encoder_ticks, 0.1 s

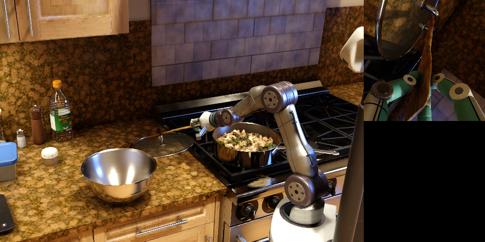R joints 31 22 110 -14 0, 519 -272 165, 76 -45 -47, 40 -24 88, 0, tips 0 -10 124, 3 2 122, -4 2 122. Torso joints 597. Camera 57 1239 869, 30 -87 -40, -94 -33 2
2398,2302,3299,1885,2051,0,0,-10,124,3,2,122,-4,2,122,597

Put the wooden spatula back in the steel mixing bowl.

2389,2298,3307,1881,2050,30,0,15,106,-21,-13,97,21,-13,97,597
